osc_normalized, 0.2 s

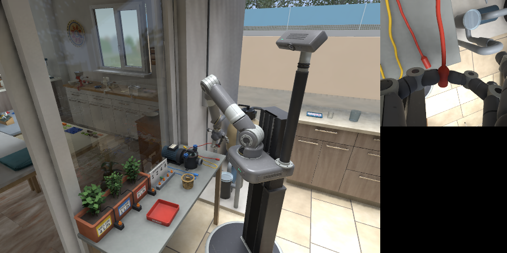R 36 -498 119, -16 -19 -97, -85 -48 23, 10, tips 0 -18 157, 30 95 176, 0 15 159, -30 94 176. Base. Camera 695 963 1018, -25 -88 -41, -96 28 -1

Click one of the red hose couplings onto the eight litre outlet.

[0.153, 0.031, 0.129, -0.200, -0.025, -0.248, 1.00, 0.000, 0.000, 0.000, 0.000, 0.000, 0.000, 0.000, 0.000, 0.000, 0.000, 0.000, 0.000, 0.000, 0.000, 0.000]
